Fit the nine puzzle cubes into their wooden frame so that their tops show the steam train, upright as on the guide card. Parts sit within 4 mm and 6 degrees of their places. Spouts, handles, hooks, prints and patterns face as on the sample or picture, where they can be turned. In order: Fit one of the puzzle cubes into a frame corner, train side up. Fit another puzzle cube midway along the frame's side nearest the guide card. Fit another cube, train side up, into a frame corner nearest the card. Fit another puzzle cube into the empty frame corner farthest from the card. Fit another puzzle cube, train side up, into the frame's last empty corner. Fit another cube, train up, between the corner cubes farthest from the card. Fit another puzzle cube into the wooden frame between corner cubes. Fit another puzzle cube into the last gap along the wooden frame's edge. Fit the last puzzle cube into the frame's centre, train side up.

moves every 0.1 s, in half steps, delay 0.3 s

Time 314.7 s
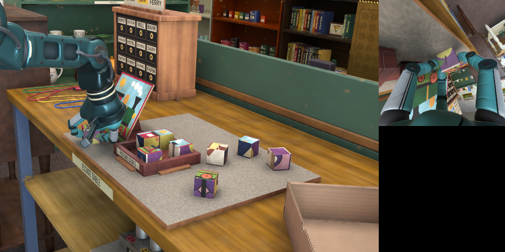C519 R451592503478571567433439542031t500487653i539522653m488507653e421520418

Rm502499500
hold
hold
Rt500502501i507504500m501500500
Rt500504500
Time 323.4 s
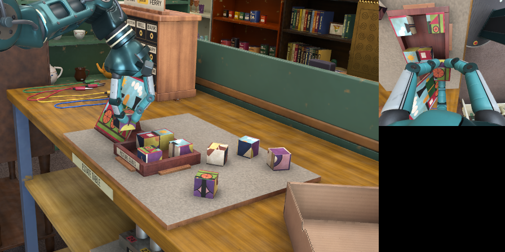C519 R472574482500600499400500497032t500486653i512507652m462522653e424520424

hold
hold
hold
hold
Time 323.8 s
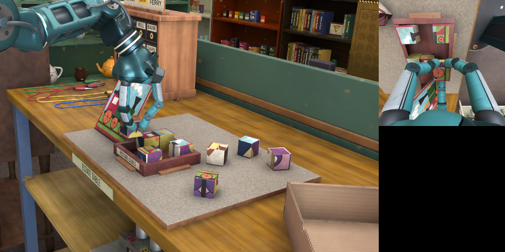C519 R476577480501600499400501493032t500486653i512507652m462522653e424520423

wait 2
R498502499500502497500
R498506499502502494500
R498512499
R500516500
R500520500
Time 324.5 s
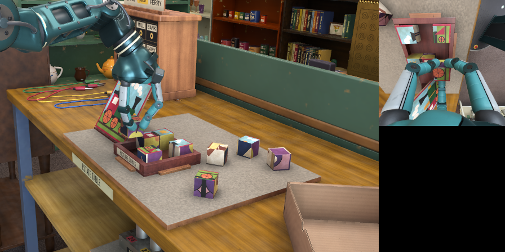C519 R476577480502600500400502494032t500486653i512507652m462522653e423520422

R502522501
R502522501
R500520500
R500520500
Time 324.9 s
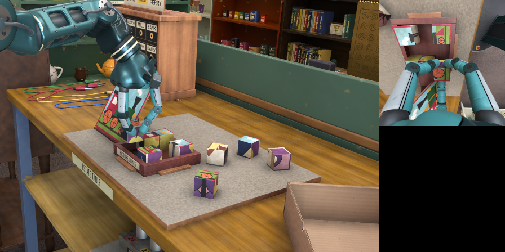C519 R475580480503600500400503494032t500486653i512507652m462522653e423520422

R500524500
R500520500
R500512500
R498504499
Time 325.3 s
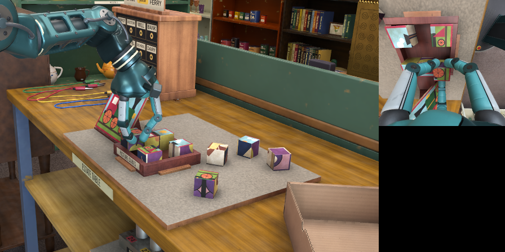C519 R476585480503600500400503494032t500486653i512507652m462522653e423520422

hold
R496500499
hold
R498500499
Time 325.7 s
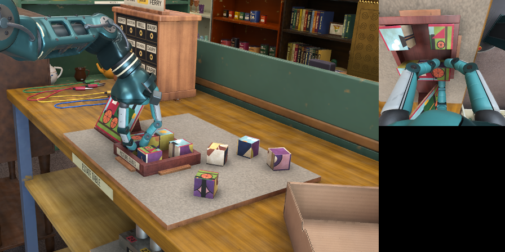C519 R476588480503600500400503494032t500486653i512507652m462522653e423520422

hold
Rt500500499i499500500m493504500
Rt500500498
Rm493504500
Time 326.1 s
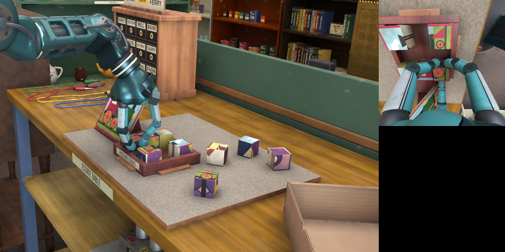C519 R475588480504600501400504494032t500486653i512507652m462522653e423520422

Rm493504500
Rt500500501i501500500m497502500
Rm499500500
Ri502501500m502499500
